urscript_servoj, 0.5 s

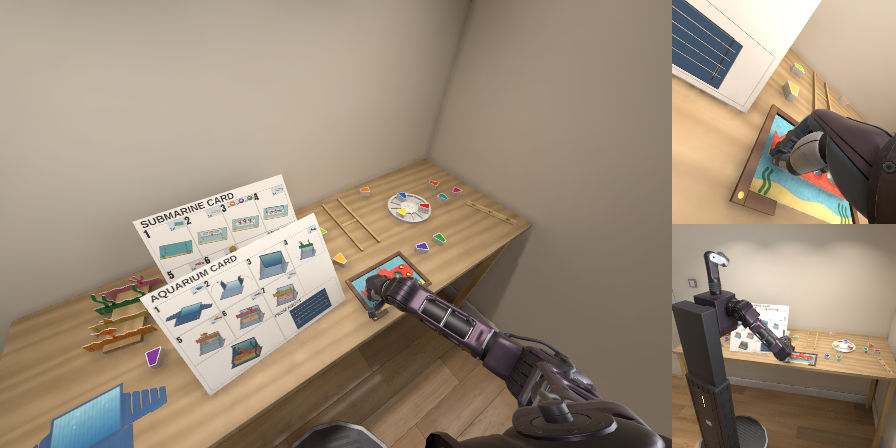R joints 14 42 -41 95 21 -46 33, 463 -200 33, 0 0 -100, 98 17 0, 0, tips 12 34 104, 20 40 105, 5 41 105, -8 34 51, -18 33 46. Torso joints 801. Base. Camera 130 -19 724, 68 -14 -72, -21 -98 0
servoj([0.2408, 0.7290, -0.7225, 1.6563, 0.3674, -0.8095, 0.5824])
rq_move(255)
set_thumb([0.012, 0.034, 0.104])
set_index([0.020, 0.040, 0.105])
set_middle([0.005, 0.041, 0.105])
set_ring([-0.008, 0.034, 0.051])
set_little([-0.018, 0.033, 0.046])
set_torso([0.801])
set_base([0.000, 0.000, 0.0000])

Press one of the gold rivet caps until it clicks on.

servoj([0.2474, 0.7280, -0.7246, 1.6430, 0.3749, -0.8023, 0.5752])
set_thumb([0.013, 0.038, 0.103])
set_index([0.020, 0.041, 0.105])
set_middle([0.005, 0.040, 0.104])
